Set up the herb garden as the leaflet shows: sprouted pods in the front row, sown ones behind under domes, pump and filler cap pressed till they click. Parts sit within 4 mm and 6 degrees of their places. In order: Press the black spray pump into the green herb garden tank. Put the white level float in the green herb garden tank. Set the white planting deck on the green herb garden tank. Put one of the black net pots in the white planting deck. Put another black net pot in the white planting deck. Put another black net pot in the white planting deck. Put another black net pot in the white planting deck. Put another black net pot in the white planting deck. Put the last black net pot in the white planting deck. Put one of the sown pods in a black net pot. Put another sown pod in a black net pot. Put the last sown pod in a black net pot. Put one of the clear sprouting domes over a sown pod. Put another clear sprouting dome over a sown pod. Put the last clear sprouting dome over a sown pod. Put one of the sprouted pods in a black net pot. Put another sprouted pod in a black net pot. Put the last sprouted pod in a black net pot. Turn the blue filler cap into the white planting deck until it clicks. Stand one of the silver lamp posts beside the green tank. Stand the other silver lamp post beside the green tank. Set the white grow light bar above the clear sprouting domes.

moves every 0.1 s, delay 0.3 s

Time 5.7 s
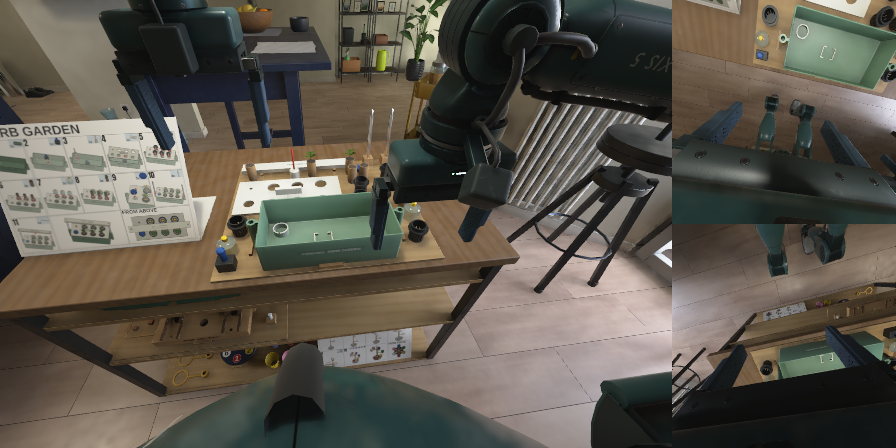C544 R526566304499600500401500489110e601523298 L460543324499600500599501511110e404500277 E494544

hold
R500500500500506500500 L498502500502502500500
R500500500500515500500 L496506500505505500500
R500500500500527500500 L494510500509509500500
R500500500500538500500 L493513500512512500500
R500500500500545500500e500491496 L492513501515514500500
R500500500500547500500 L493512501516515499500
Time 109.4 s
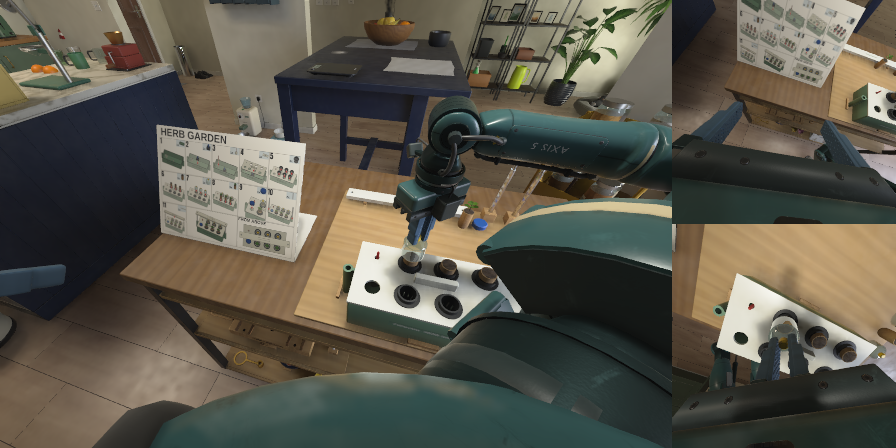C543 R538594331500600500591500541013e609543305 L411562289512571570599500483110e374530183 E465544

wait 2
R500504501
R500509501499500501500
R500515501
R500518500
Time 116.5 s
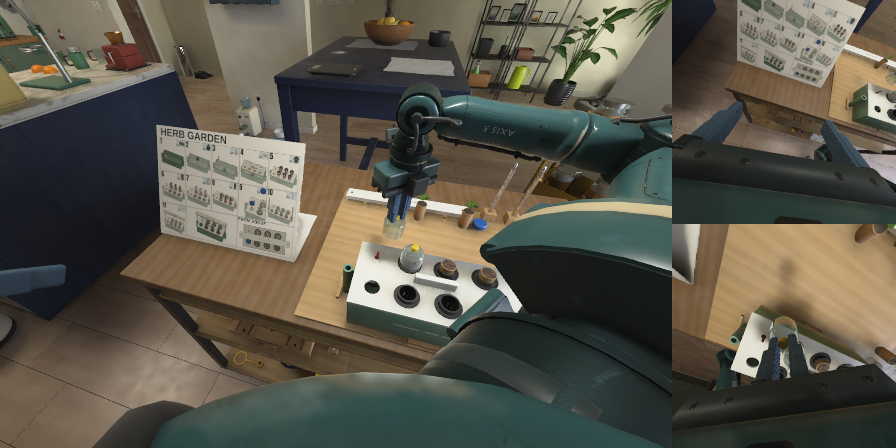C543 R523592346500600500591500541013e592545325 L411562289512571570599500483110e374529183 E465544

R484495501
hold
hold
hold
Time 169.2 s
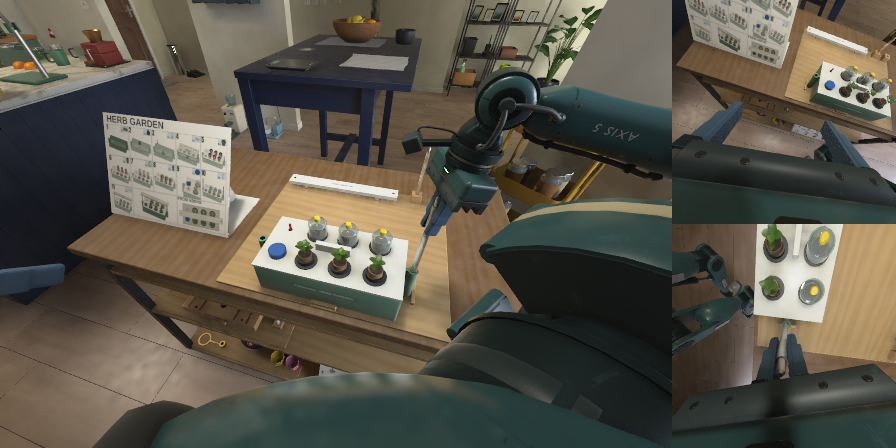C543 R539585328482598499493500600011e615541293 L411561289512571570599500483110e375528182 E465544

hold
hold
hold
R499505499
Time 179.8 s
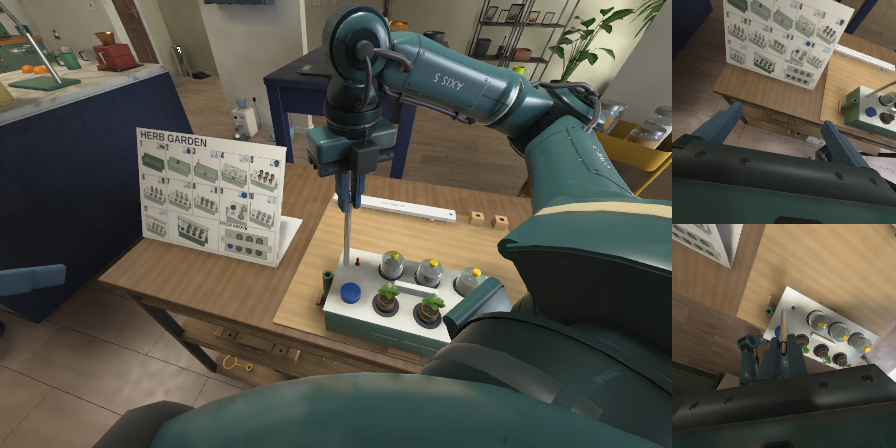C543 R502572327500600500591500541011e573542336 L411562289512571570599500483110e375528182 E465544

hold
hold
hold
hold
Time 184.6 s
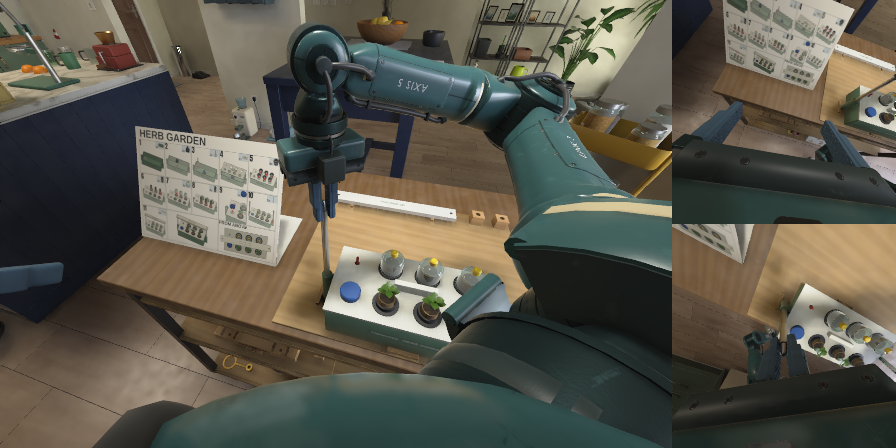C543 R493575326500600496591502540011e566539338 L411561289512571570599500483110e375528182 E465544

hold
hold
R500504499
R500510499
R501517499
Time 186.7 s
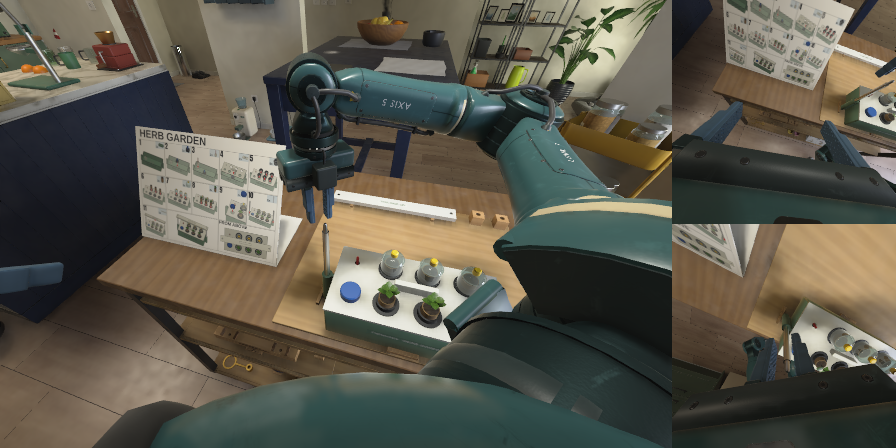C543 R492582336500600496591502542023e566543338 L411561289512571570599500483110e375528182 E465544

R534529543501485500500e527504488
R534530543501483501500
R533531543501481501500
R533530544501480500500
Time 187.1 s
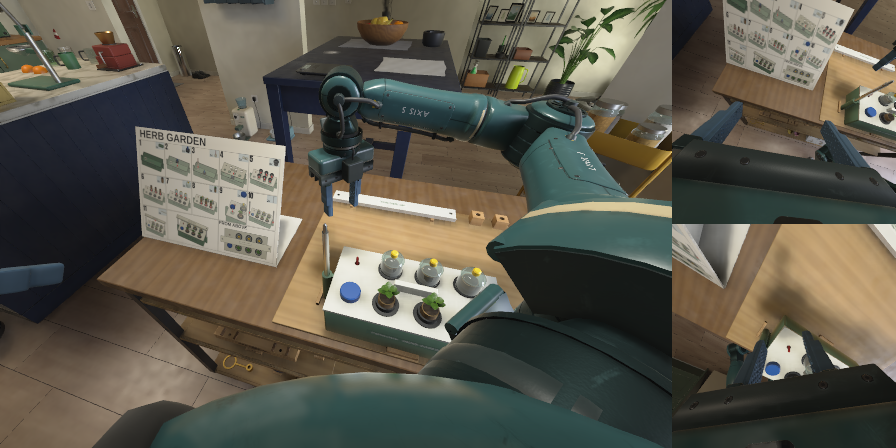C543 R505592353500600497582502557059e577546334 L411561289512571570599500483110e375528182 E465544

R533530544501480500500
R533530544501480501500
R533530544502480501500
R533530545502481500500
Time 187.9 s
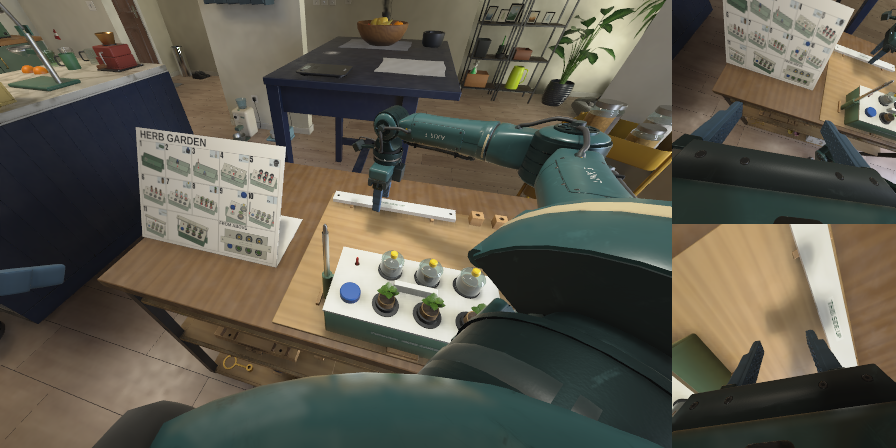C543 R533617389501600499541501591060e580553332 L411562289512571570599500483110e375528182 E465544

R512512519501495500500
R505506511
R502503505501499500500
R500501502
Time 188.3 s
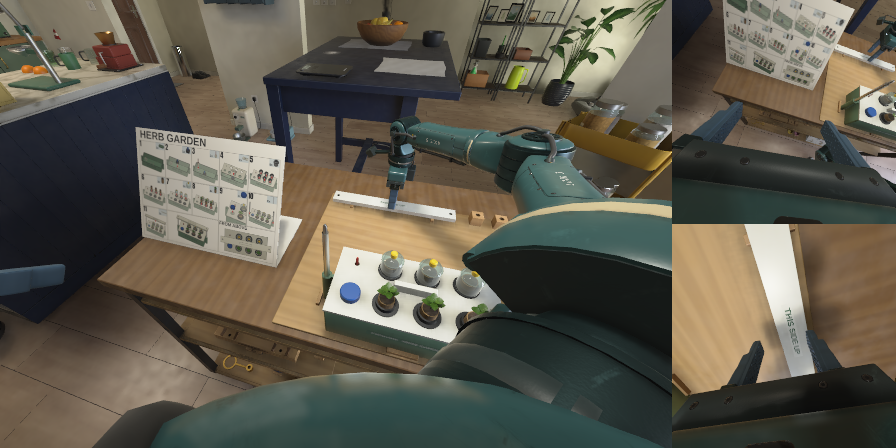C543 R543626402500600499528501596060e574557334 L411562289512571570599500483110e375528182 E465544

hold
hold
hold
hold
R500503500
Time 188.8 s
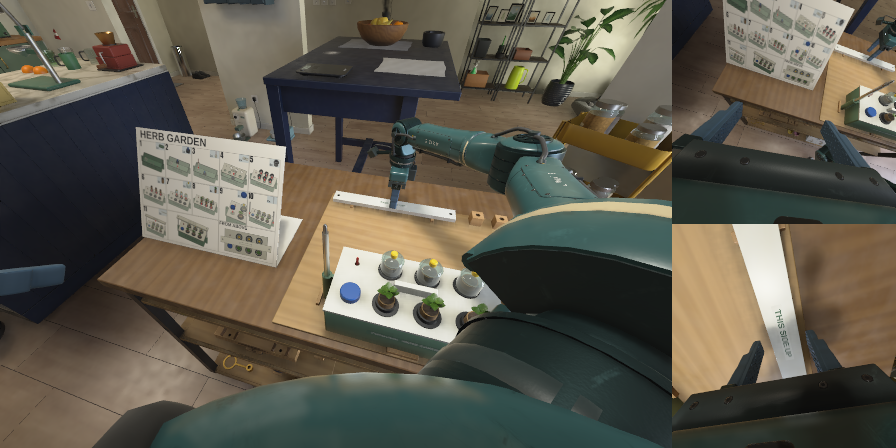C543 R543627403500600500527500596060e572557335 L411562289512571570599500483110e375528182 E465544

R499507501
R499511501
R499513500500501500500
R500512500
R500509500500500500470
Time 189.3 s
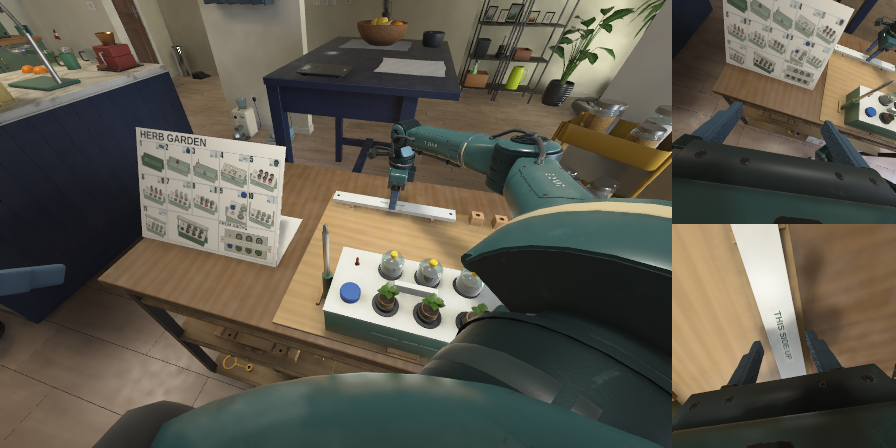C543 R543629403500600500527500596060e572558335 L411562289512571570599500483110e375528182 E465544

R500505500
hold
hold
hold
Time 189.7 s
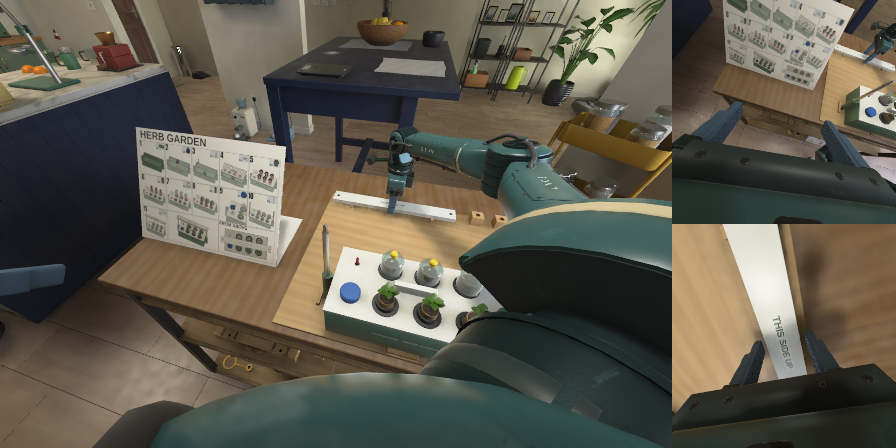C543 R543633403500600500528500596048e570560335 L411562289512571570599500483110e375528182 E465544

hold
R500498500
R500491498
R500481494
R498470480
R496463465
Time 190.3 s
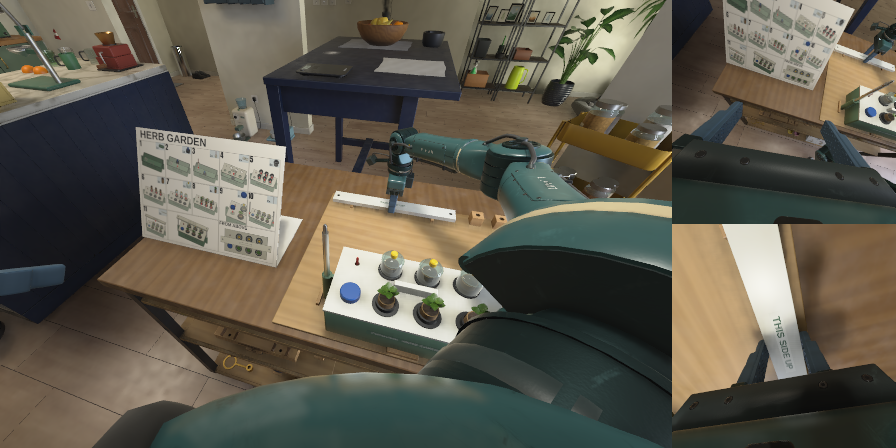C543 R543633403500600500528500596043e571559335 L411562289512571569599500483110e375528182 E465544

R495461454
R495463450
R494465448
R494466448
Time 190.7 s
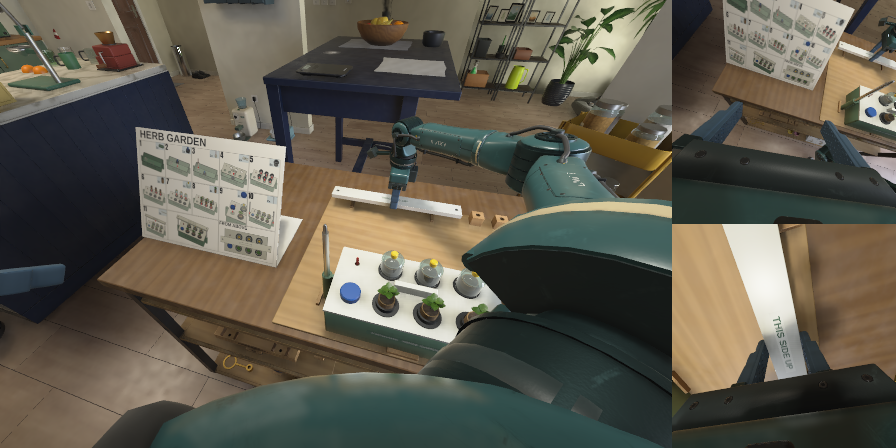C543 R542620393500600501528499596043e585552329 L411562289512571570599500483110e375528182 E465544

R494465447
R495465448
R495465448
R494465448
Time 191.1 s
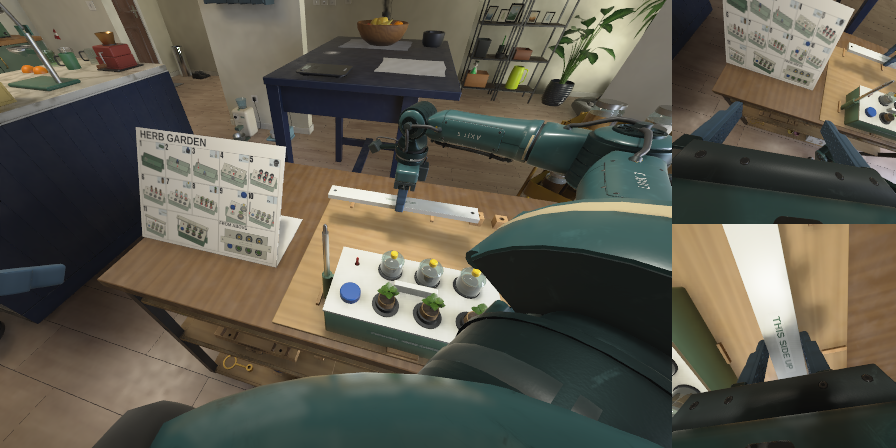C543 R540606372500600501528499596043e597547320 L411562289512571569599500483110e375528182 E465544

R494465448
R495465448
R495466449
R495468452
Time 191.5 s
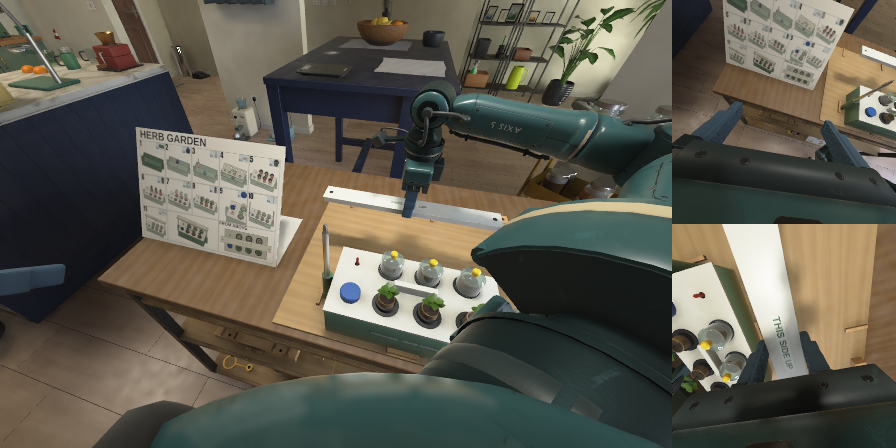C543 R538592351500600501528499596043e604544312 L411562289512571569599500483110e375528182 E465544

R496475463
R497483475
R499492488
R499497496
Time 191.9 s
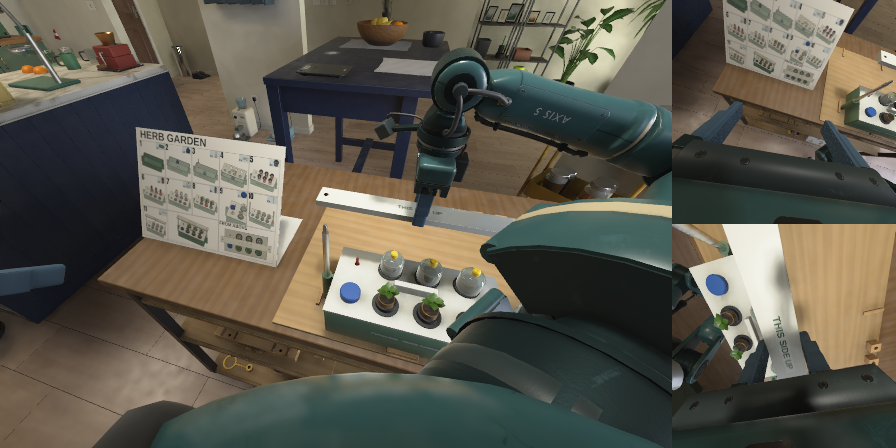C543 R536580332500600501528499596043e606543310 L411562289512571570599500483110e375528182 E465544

hold
hold
B499500500
B491504500
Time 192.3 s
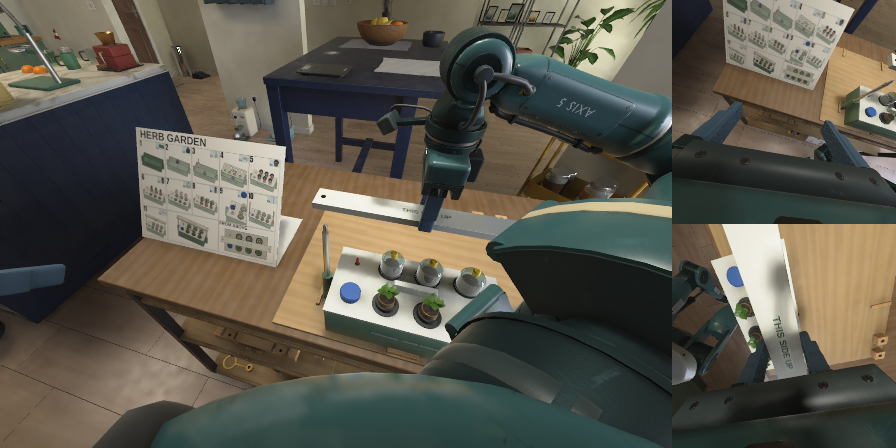C543 R535575325500600500528500596043e606543310 L411562289512571569599500483110e375528182 E465544

B480511500
B472516500
B473516500
B484509500
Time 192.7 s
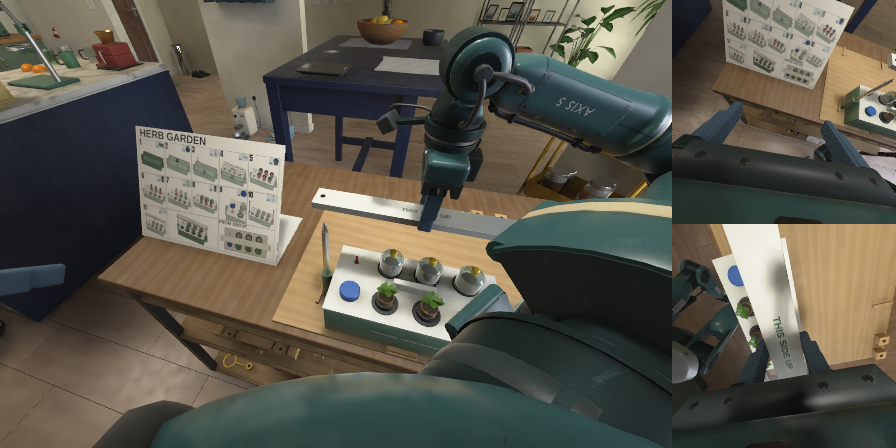C544 R535575325500600500528500596043e606542309 L411562289512571569599500483110e375528181 E465544

hold
hold
hold
hold
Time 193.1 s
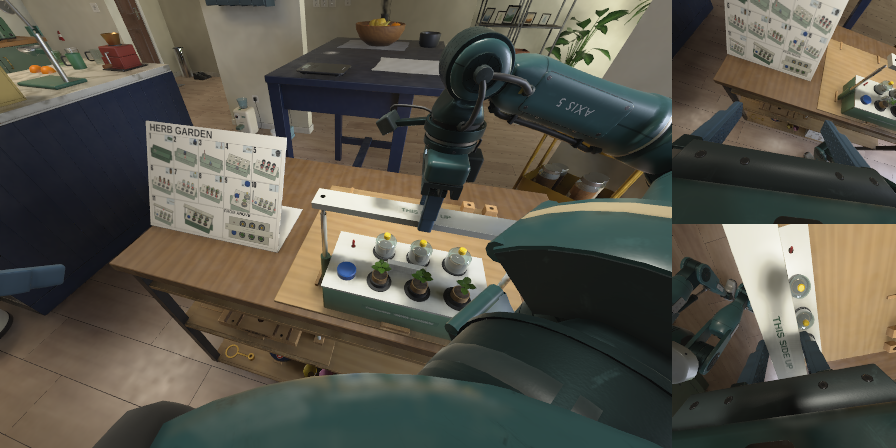C543 R535575326500600501528499596043e606543310 L411561289512571570599500483110e375528183 E465543

hold
hold
hold
hold
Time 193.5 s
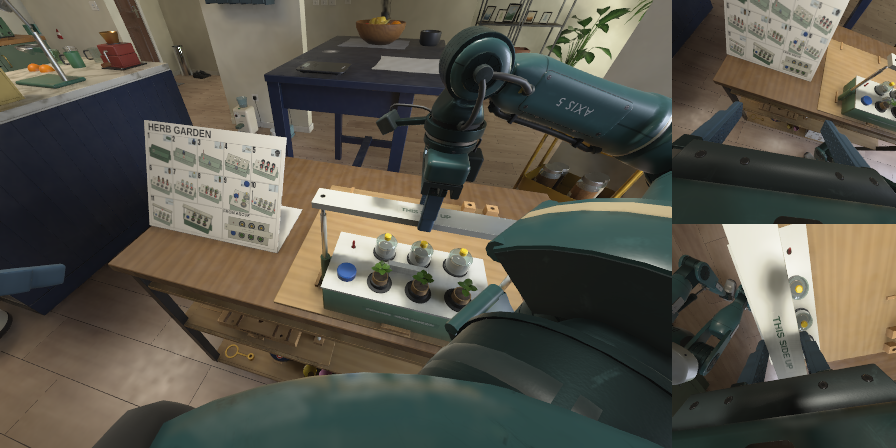C543 R535575326500600500528500596043e606543310 L411562289512571570599500483110e375528182 E465544

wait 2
R500503500
R500508500
R500513500
R500516500
R500514500
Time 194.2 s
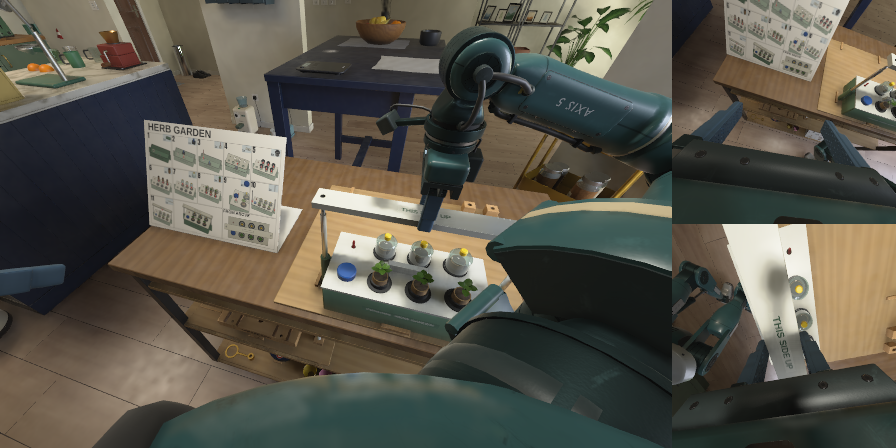C543 R535576326500600500528500596043e606543309 L411562289512571570599500483110e375528182 E465544

R500510500
R500505500
hold
hold
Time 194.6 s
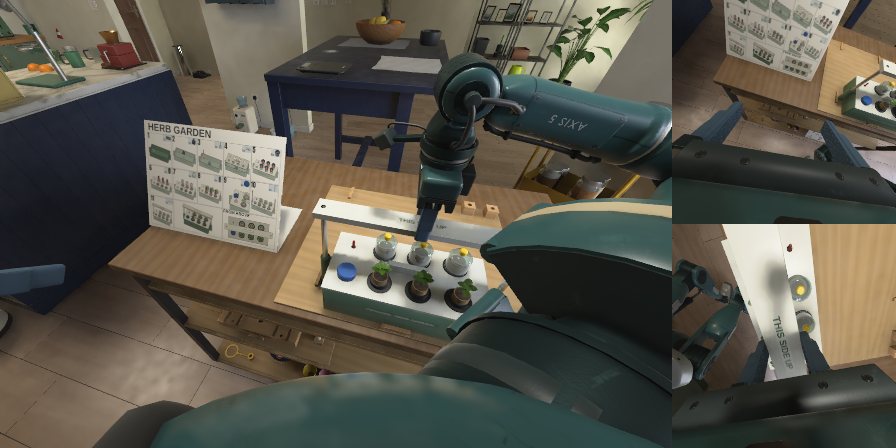C543 R535582326500600500528500596043e607543308 L411562289512571570599500483110e375528182 E465544

hold
R500501500500500500510
hold
hold
hold
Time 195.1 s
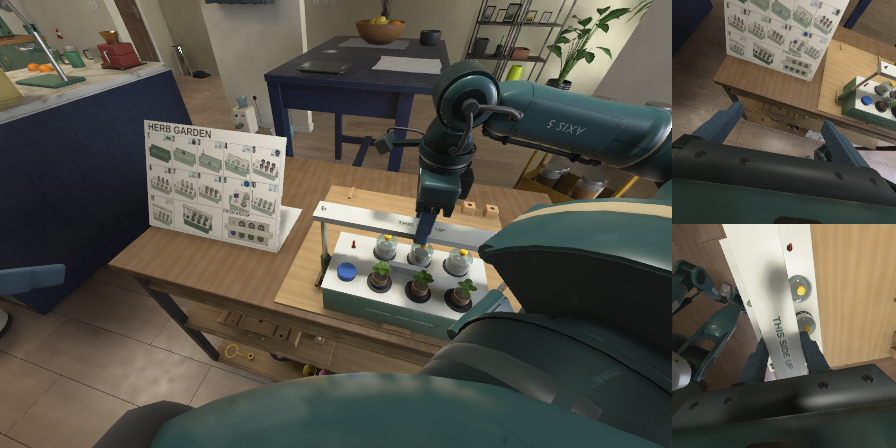C543 R535583326500600500528500596043e607543308 L411562289512571570599500483110e375528182 E465544

R500494500
R500483500
R498468494
R495452485
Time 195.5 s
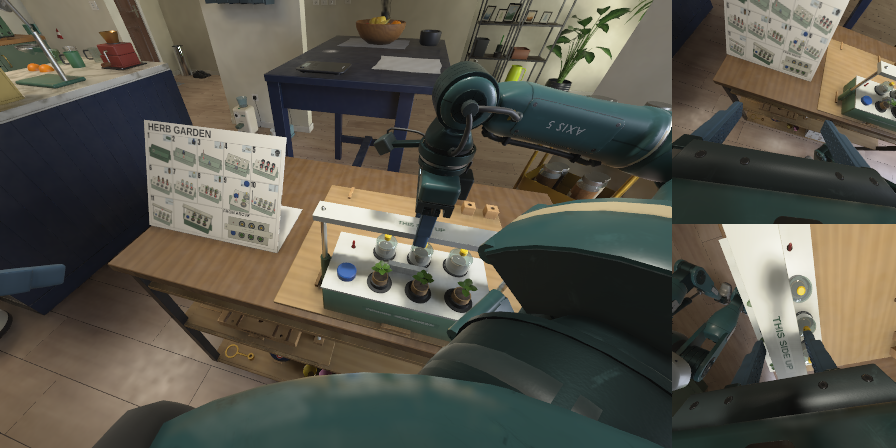C543 R535583326500600500528500596053e607543308 L411562289512571570599500483110e375528182 E465544

R494453479
R495466480
R497483485e490495510
R498492491e494495505
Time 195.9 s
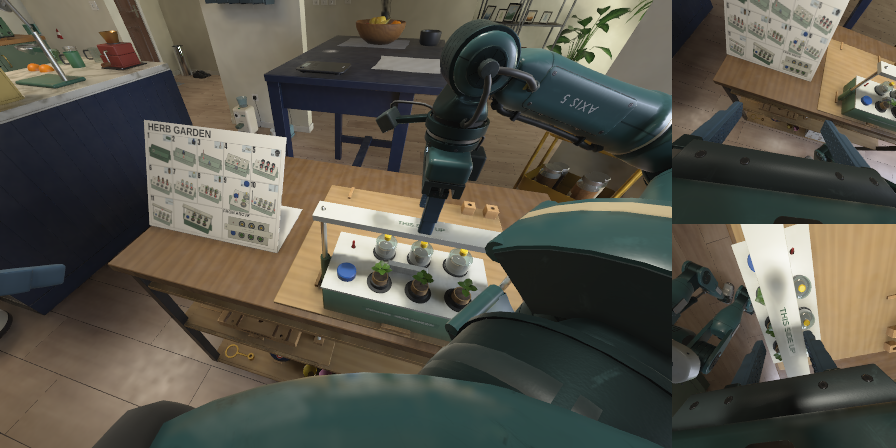C543 R534568322499600501528500596053e602542314 L411562289512571570599500483110e375528182 E465544

R498497496e498496502
hold
hold
hold
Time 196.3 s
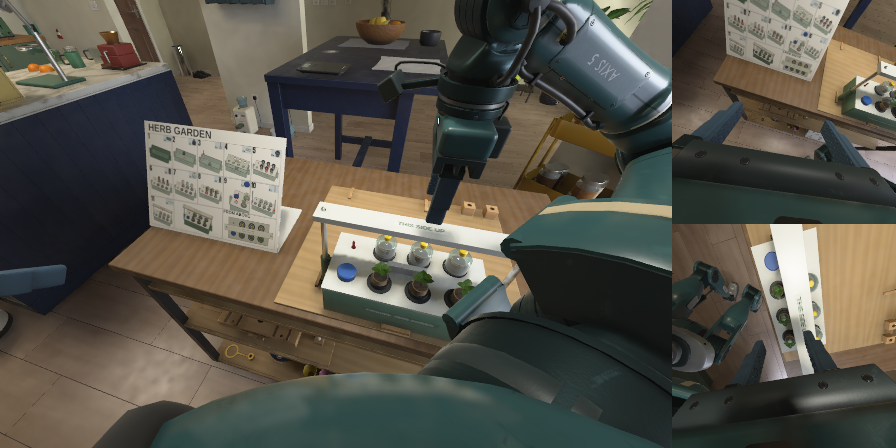C543 R533561316500600500528500596053e600541317 L411562289512571570599500483110e375528182 E465544

hold
hold
hold
hold
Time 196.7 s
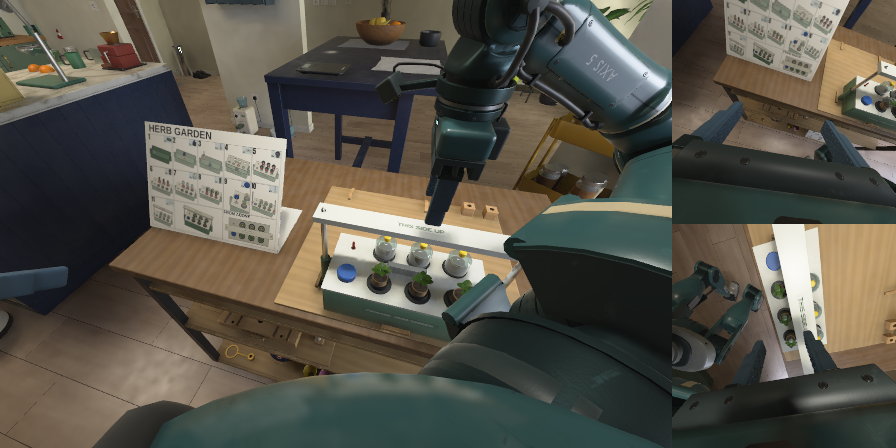C543 R532562316500600500527500596053e600541317 L411563289512571569599500483110e375529182 E465544

hold
hold
hold
hold
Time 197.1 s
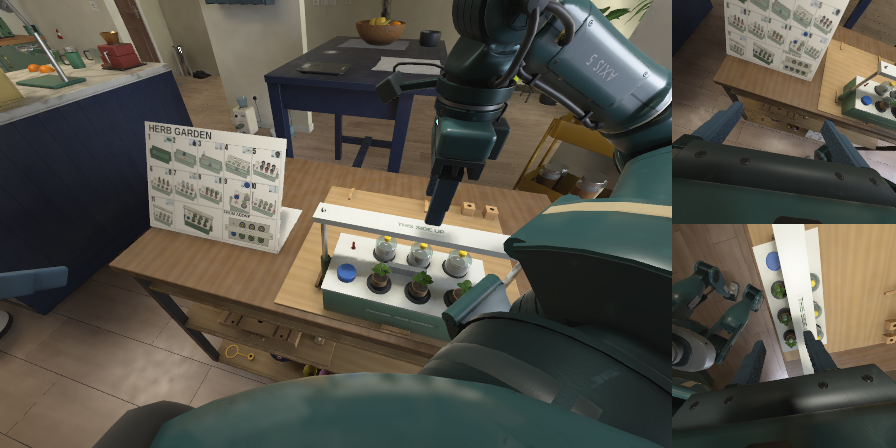C543 R532562316500600500527500596053e600541317 L411563289512571570599500483110e375529182 E465544

hold
hold
hold
hold
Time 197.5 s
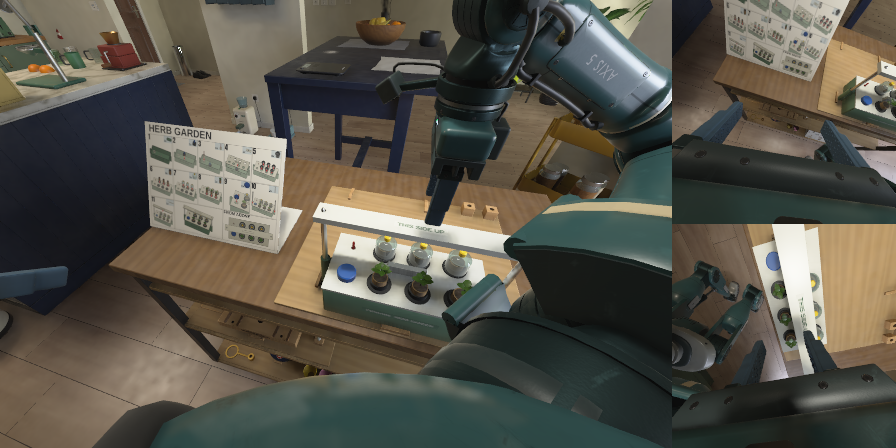C543 R532562316500600500527500596053e600541317 L411563289512571570599500483110e375529182 E465544

done
